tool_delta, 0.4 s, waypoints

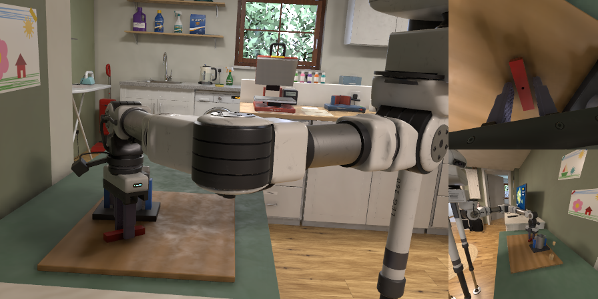R -182 342 788, 0 100 0, -60 0 80, 31. Base. Camera 372, 1 21 98, 100 -5 0

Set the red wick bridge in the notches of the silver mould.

R500500498500500500470
